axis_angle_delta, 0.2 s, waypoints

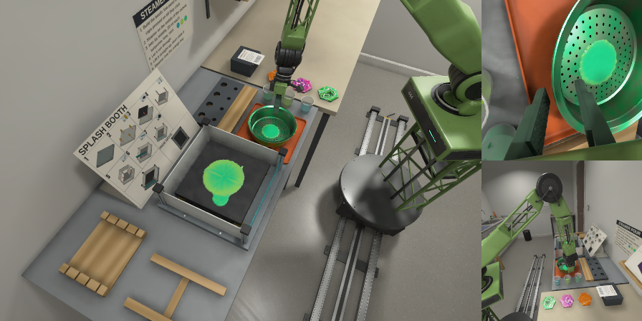R 704 -105 45, 12 36 -93, 30 88 38, 34. Base. Camera 916 703 938, -4 -53 -84, -100 5 2

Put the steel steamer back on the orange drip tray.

position: -0.7 -0.8 3.9; rotation: 0.30 0.68 0.67 0.1
base: 0.0 0.0 0.0
